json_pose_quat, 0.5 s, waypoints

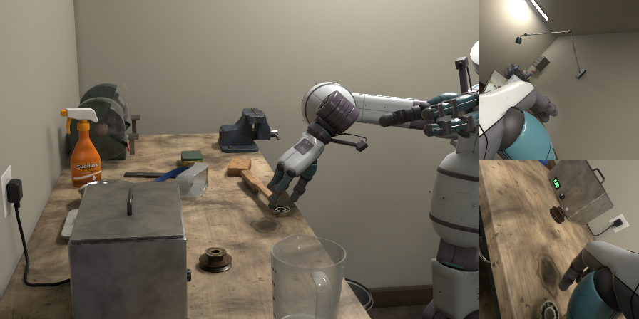R 733 -24 46, 24 -25 -94, 80 60 5, 39, tips 22 17 153, 22 99 155, 8 54 93. L 643 448 349, 98 11 -13, 8 -97 -23, 119, tips 21 14 152, 30 -130 154, 6 -130 154. Camera 1049 1324 549, -14 -95 -28, -99 14 1
{"right": {"position": [0.733, -0.024, 0.046], "rotation": [0.165, 0.445, 0.878, -0.058], "gripper": 0.039, "thumb": [0.022, 0.017, 0.153], "index": [0.022, 0.099, 0.155], "middle": [0.008, 0.054, 0.093]}, "left": {"position": [0.643, 0.448, 0.349], "rotation": [0.114, -0.751, 0.044, -0.649], "gripper": 0.119, "thumb": [0.021, 0.014, 0.152], "index": [0.030, -0.130, 0.154], "middle": [0.006, -0.130, 0.154]}}

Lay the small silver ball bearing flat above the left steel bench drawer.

{"right": {"position": [0.727, -0.028, 0.044], "rotation": [0.188, 0.384, 0.901, -0.081], "index": [0.022, 0.099, 0.154], "middle": [0.008, 0.055, 0.093]}}
